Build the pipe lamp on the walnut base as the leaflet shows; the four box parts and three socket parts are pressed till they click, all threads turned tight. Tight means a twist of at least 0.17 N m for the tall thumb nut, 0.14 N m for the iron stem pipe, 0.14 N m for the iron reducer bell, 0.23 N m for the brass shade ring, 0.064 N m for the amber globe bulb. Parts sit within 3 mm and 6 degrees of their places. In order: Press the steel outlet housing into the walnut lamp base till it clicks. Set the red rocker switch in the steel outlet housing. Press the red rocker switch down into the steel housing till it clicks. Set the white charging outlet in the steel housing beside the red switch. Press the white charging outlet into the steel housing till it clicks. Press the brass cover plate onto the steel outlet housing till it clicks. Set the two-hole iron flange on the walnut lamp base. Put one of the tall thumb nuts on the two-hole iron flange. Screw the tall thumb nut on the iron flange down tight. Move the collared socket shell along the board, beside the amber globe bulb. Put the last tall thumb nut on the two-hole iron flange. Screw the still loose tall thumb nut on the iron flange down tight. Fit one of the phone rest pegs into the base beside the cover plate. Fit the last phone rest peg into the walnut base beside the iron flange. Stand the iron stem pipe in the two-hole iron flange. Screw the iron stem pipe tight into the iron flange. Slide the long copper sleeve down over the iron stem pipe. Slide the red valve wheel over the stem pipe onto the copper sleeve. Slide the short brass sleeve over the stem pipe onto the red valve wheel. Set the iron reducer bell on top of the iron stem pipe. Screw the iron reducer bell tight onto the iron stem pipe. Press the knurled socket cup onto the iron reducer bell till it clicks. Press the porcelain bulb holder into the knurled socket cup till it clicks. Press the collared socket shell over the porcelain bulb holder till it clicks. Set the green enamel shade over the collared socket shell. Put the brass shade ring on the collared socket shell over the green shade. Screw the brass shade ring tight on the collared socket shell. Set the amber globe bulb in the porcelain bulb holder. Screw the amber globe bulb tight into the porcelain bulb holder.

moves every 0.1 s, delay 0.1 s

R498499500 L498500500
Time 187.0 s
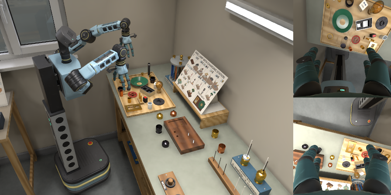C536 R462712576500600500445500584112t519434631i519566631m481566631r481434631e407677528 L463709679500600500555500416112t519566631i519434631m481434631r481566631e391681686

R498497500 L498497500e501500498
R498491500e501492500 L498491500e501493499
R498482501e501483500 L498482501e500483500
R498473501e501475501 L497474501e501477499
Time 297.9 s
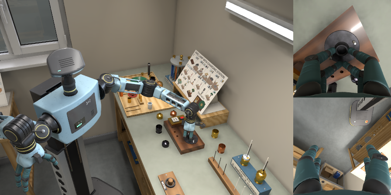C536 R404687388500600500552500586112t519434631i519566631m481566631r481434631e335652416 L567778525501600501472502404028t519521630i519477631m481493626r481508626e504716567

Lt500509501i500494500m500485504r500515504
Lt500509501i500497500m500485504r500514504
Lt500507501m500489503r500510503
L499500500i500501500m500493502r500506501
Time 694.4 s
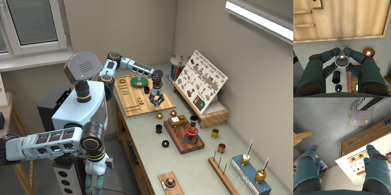C536 R462687380500600500519500598112t519434631i519566631m481566631r481434631e388653382 L522763590500600501597500524006t519511629i519489629m481488630r481512630e451693611

L542463440
L542462440
L541463440
Re500500501 L541463440e559497472
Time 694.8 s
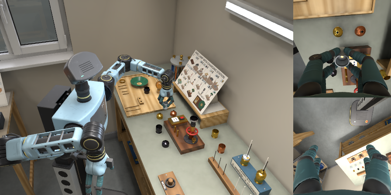C536 R462687380500600500519500598112t519434631i519566631m481566631r481434631e388653382 L535752573500600501597500524006t519511629i519489629m481488630r481512630e465695608

L541463440
L541462440
L541462441
L540463441
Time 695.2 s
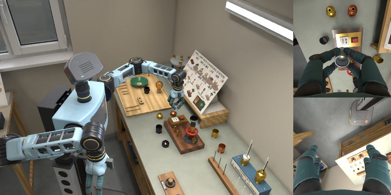C536 R462687380500600500519500598112t519434631i519566631m481566631r481434631e388653383 L551738550499600500597501524006t519511629i519489629m481488630r481512630e489693594

L538465444
L536469447
L533474452
L530480456
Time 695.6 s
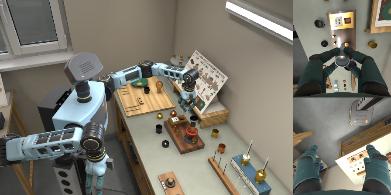C536 R462687380500600500519500598112t519434631i519566631m481566631r481434631e388653383 L562728534499600500597501524006t519511629i519489629m481488630r481512630e500689580

L525487463
L521494471
L514502481
L508508490
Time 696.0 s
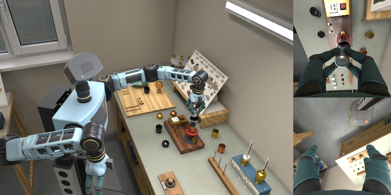C536 R462687380500600500519500598112t519434631i519566631m481566631r481434631e388653383 L571724522499600500597501524006t519511629i519489629m481488630r481512630e508686564

L502510497
L500507501
hold
hold
